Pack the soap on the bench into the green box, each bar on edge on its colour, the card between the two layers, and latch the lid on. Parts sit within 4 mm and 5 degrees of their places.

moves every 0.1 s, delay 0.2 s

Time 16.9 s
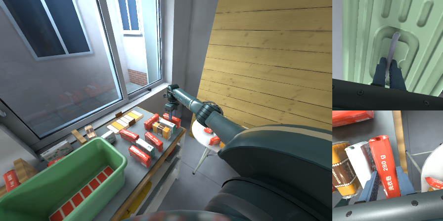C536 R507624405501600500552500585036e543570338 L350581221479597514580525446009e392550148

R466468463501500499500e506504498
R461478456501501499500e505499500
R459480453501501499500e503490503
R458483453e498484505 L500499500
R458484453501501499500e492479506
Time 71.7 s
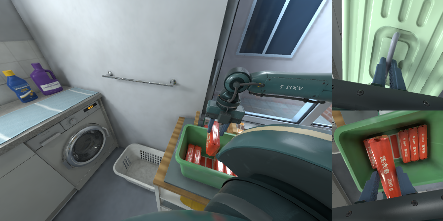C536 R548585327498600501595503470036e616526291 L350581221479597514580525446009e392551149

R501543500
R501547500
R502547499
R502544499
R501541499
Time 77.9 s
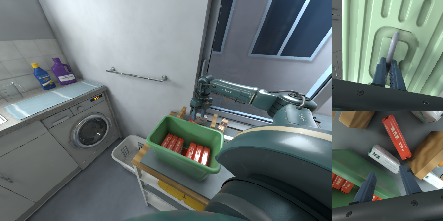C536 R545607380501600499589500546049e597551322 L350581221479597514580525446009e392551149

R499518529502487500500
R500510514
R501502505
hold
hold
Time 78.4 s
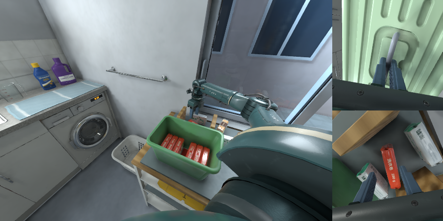C536 R544617396502600500574499567049e582560331 L350581221479597514580525446009e392551149

R500500500500500500500
hold
R503505497
R509514492
R513520490
R513521490
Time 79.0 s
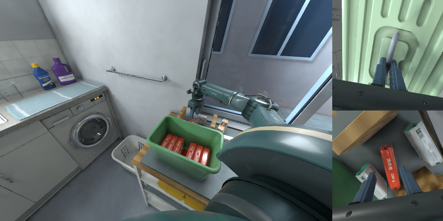C536 R545618395502600500574499567049e583560331 L350581221479597514580525446009e392551149

R509520492500499500500
R505519495
R503518498
R501518500
R500513500
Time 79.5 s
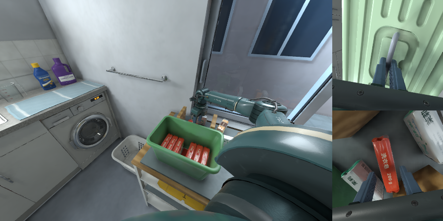C536 R550630391501600500573499568049e588561328 L350581221479597514580525446009e392551149

R500506500
hold
hold
R500500500500500500460
R500500500500500500460
R500500500500500500460
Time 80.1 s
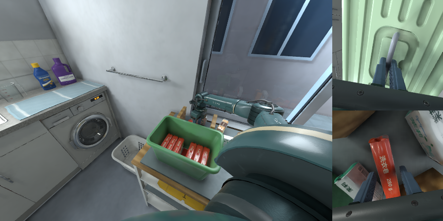C536 R550634391501600500573499568049e587563328 L350581221479597514580525446009e392551149

R501500500500500500464
hold
hold
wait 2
R500482500
R500463500
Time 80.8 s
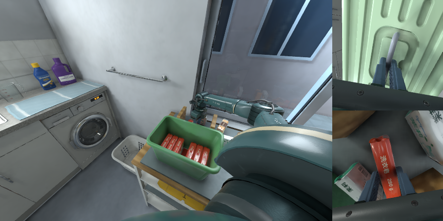C536 R550634391501600500573499568036e587563328 L350581221479597514580525446009e392551149

R499447501
R499441500
R498439500
R498440498500502500500
R494442491500507500500
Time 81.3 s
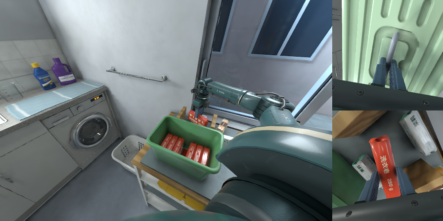C536 R550610391502600500574499568036e590556327 L350581221479597514580525446009e392551149

R489449482500512500500
R483463469500520500500
R477478459500528500500
R474490454500531500500
R474498453500531500500
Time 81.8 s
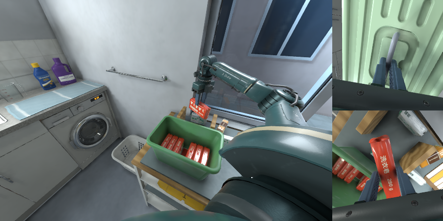C536 R544584381502600500588498547036e592550327 L350581221479597514580525446009e392551149

R473502453500531500500
R473503453499531501500
R474504453499531501500
R475505455500530500500
R479505464500524500500
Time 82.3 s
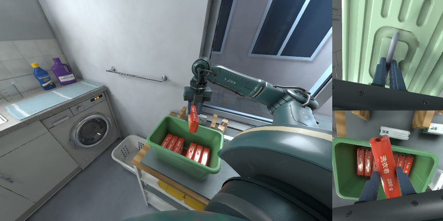C536 R531584355501600501599499489036e596549323 L350581221479597514580525446009e392551149

R485503475499517500500
R492502487
R497501495499502501500
hold
R500499500500500500500
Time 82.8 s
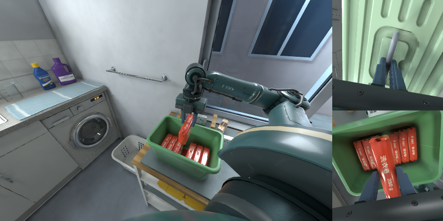C536 R523585341502600501591499458036e594550325 L350581221479597514580525446009e392551149

hold
R500502500
R500516500
R500533500
R501544501
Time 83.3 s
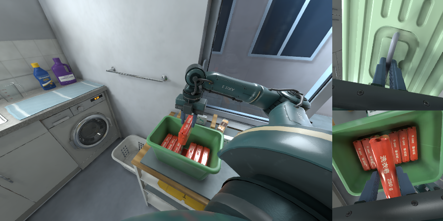C536 R523587340501600501591499458036e594550325 L350581221479597514580525446009e392551149

R501548501
R500542500
R500534500
R500525500
R500517500
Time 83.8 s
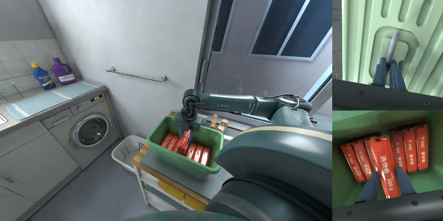C536 R523611341501600500591499458036e596553322 L350581221479597514580525446009e392551149

R501518499e498501501
R501522500
R500523500
R500523499
R500519500
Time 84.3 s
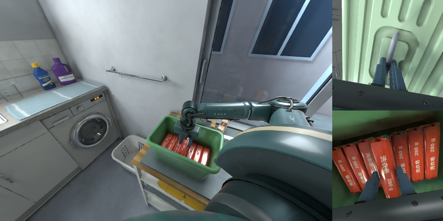C536 R523623341501600500591499459036e596556323 L350581221479597514580525446009e392551149

R500514499
R500506500
hold
hold
hold
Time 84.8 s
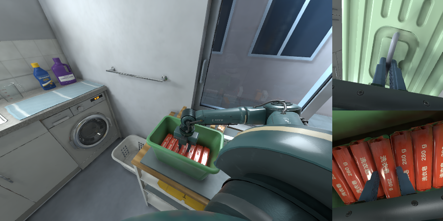C536 R523631340501600500591499459036e594559323 L350581221479597514580525446009e392551149

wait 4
R500500500500500500510
R500500500500500500506
hold
hold
R504492501
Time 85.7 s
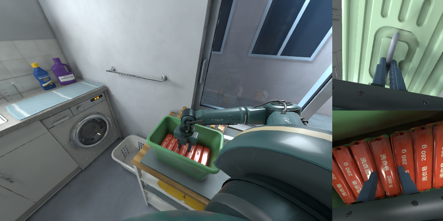C536 R523631341501600500591500459042e594559323 L350581221479597514580525446009e392551149

R513477501
R524465501
R534460502
R542460503500500500532
R546463502
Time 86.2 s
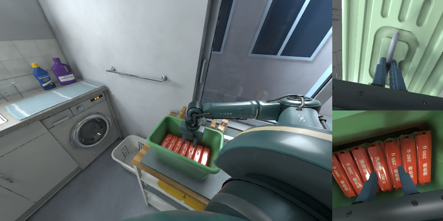C536 R531620341501600500591499459042e600552320 L350581221479597514580525446009e392551149

R549469502
R553476503e518467458
R557485503e513473459
R559493503
R559499503
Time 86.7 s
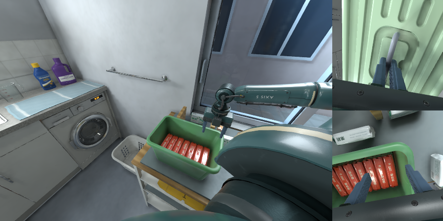C536 R558603343500600500591500458073e613530299 L350581221479597514580525446009e392551149

R559501503
R559504503
R558507503
R558510503
R558512503e503506495
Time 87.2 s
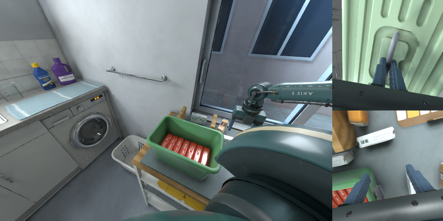C536 R591604345500600499591500458074e617519282 L350581221479597514580525446009e392551149

R558513503e504511498
R559513503
R557513503
R557513503
R550511502500500499500
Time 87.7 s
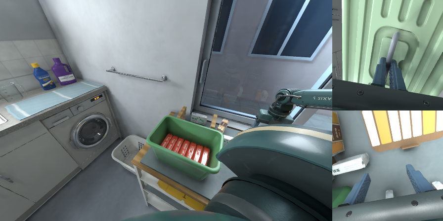C536 R623611347500600498591500458074e618523280 L350581221479597514580525446009e392551149

R537508502
R522505501
hold
hold
hold
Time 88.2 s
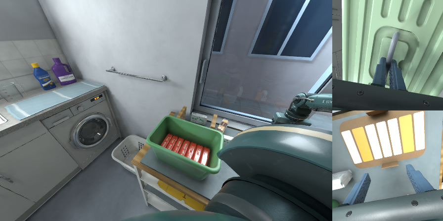C536 R643616348500600498591499458074e618529285 L350581221479597514580525446009e392551149

hold
R498513496
R496525492
R495530490
R495531490e501508501
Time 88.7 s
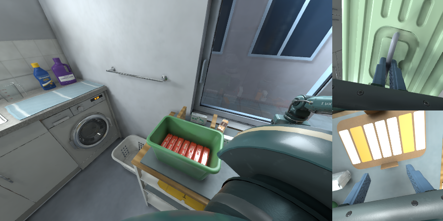C536 R642620347500600498591499458074e618529285 L350581221479597514580525446009e392551149

R496530491e501510502
R497528492
R498525494
R499521497
R500519499
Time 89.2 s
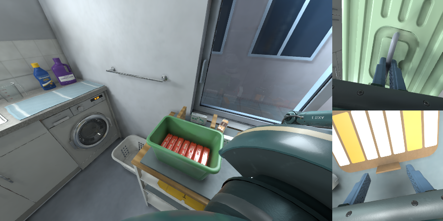C536 R640636342500600498591499458074e619534287 L350581221479597514580525446009e392551149

R500517500
R500509500
hold
hold
R500500500500500500483
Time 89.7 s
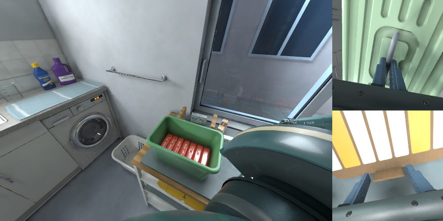C536 R640644342500600498591499459074e618538291 L350581221479597514580525446009e392551149

hold
hold
hold
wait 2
R500481500500500500496
R499460501
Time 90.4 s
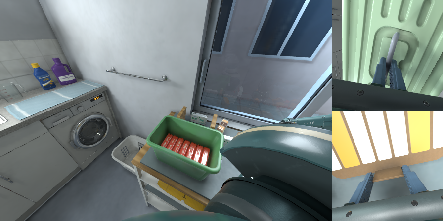C536 R640644342500600498591499459060e618538291 L350581221479597514580525446009e392551149

R495447501e503476475
R486443502e502477474
R471451504
R456461505
R446468505
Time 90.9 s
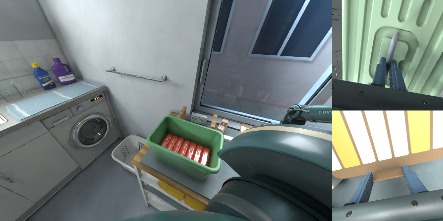C536 R637623343501600498591499458059e619528281 L350581221479597514580525446009e392551149

R443472504e496485494
R442473502e497489496
R442474501e497491499
R441477499e497493503
R440482496e497496507
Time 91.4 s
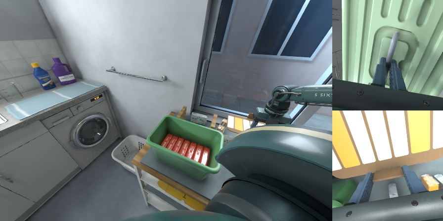C536 R609604344501600499591498458059e617517276 L350581221479597514580525446009e392551149

R440488493e498500512
R438493491e499504517
R437496491e498509525
R438499489e497515531
R439500487e495522537
